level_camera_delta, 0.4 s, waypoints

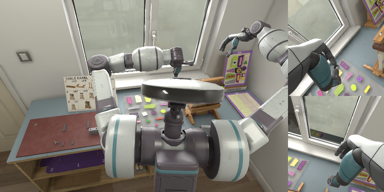R 601 578 1147, -33 94 -5, -13 0 99, 76, tips 21 10 153, 30 106 155, 6 106 154. L 242 714 1014, 0 100 0, -22 0 -98, 4, tips 24 -40 133, 27 -74 135, 9 -54 86. Base. Camera 1112, 1 67 75, 100 -2 0

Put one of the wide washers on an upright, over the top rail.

R500499500500500500499t500500500i500500500m500500500 L649467497501499500497t500498499i500502499m500500500 B500500500
